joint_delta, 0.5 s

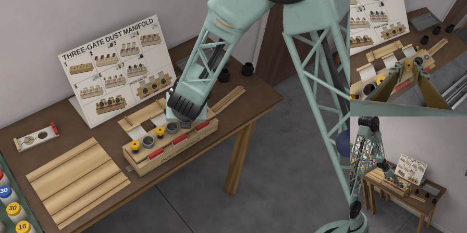R joints -16 30 134 -100 26 150, 693 37 136, 43 -33 -84, -62 -79 0, 28. Torso joints 153. Camera 69 573 1117, 50 -40 -77, -61 -79 1

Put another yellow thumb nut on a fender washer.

R502500500500495499512
